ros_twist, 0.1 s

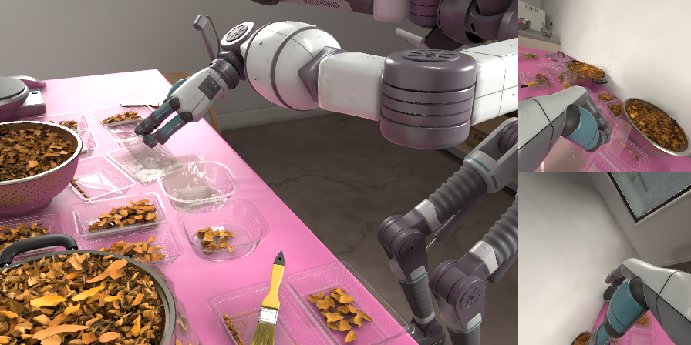R 653 -298 1194, 91 20 -36, 21 -98 0, 119, tips 21 -14 152, 30 130 154, 6 130 155. L 841 -116 893, 68 -34 -65, -44 -90 0, 0, tips 19 -50 152, 29 -59 154, 6 -64 154. Camera 1079 800 1330, -41 -77 -49, -90 44 5

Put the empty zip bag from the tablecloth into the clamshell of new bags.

right_twist: {linear: {x: -0.002, y: -0.004, z: -0.001}, angular: {x: 0.00, y: 0.00, z: 0.00}}
right_gripper: {position: 0.119}
right_thumb: {thumb_x: 0.000, thumb_y: 0.000, thumb_z: 0.000}
right_index: {index_x: 0.000, index_y: 0.000, index_z: 0.000}
right_middle: {middle_x: 0.000, middle_y: 0.000, middle_z: 0.000}
left_twist: {linear: {x: 0.141, y: -0.127, z: -0.075}, angular: {x: 0.00, y: 0.00, z: 0.00}}
left_gripper: {position: 0.000}
left_thumb: {thumb_x: 0.000, thumb_y: 0.000, thumb_z: 0.000}
left_index: {index_x: 0.000, index_y: 0.000, index_z: 0.000}
left_middle: {middle_x: 0.000, middle_y: 0.000, middle_z: 0.000}
